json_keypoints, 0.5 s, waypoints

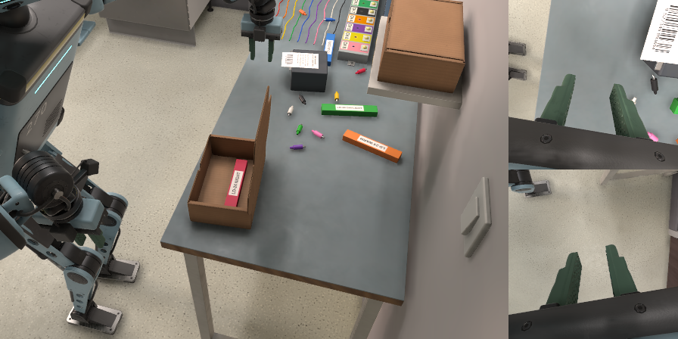R 347 -313 982, 6 12 -99, 100 3 6, 30. L 550 415 928, 1 -1 -100, 100 0 1, 41. Base. Camera 752 -746 1760, -12 65 -75, 98 19 0
{"right": {"points": [340.0, -326.5, 1100.6, 322.0, -313.3, 980.1, 371.5, -312.0, 983.0]}, "left": {"points": [548.7, 416.2, 1048.2, 580.1, 415.4, 928.5, 519.0, 415.4, 928.0]}, "base": [0.0, 0.0, 0.000]}

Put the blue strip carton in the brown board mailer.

{"right": {"points": [340.2, -326.2, 1100.7, 322.1, -313.1, 980.2, 371.6, -311.8, 983.1]}, "left": {"points": [575.4, 563.7, 1050.7, 605.7, 562.9, 930.7, 544.5, 563.9, 930.8]}, "base": [1.7, 1.1, 0.000]}
